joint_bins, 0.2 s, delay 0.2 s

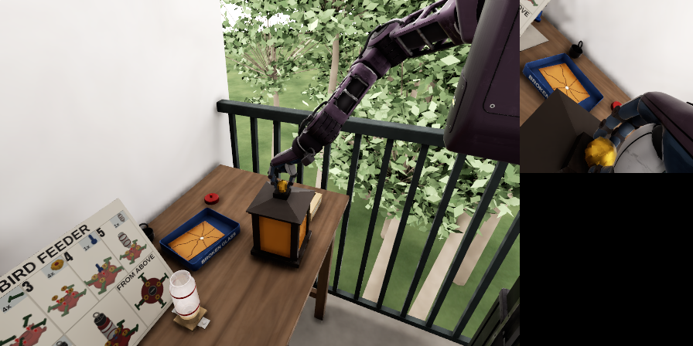R joints 67 46 -116 107 11 -51 97, 453 -154 992, 0 0 -100, 100 9 0, 21, tips 9 22 104, 21 55 105, 4 56 105, -8 33 50, -18 33 46. Torso joints 920. Base. Camera 131 436 1450, 47 -71 -53, -84 -54 -4

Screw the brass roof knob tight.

125 125 132 128 131 116 135 19 129 127 129 129 130 129 128 128 128 128 129 128 128 128 127 128 128 128 128
